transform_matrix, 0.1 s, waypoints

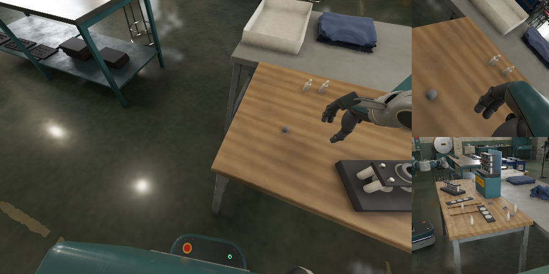R 463 -284 111, -2 0 -100, 100 0 -2, 55, tips 15 12 125, 24 81 125, 7 81 125, -10 40 66, -21 39 59. Base. Camera 121 7 503, 54 10 -83, 17 -99 0
matrix: 0.001 1.000 -0.020 0.463 1.000 -0.001 0.001 -0.284 0.001 -0.020 -1.000 0.111; gripper: 0.055; thumb: 0.015 0.012 0.125; index: 0.024 0.081 0.125; middle: 0.007 0.081 0.125; ring: -0.010 0.040 0.066; little: -0.021 0.039 0.059
base: 0.000 0.000 0.000

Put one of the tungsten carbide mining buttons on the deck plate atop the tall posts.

matrix: -0.008 1.000 -0.021 0.495 1.000 0.008 0.000 -0.238 0.001 -0.021 -1.000 0.091; index: 0.024 0.082 0.125; middle: 0.006 0.082 0.125
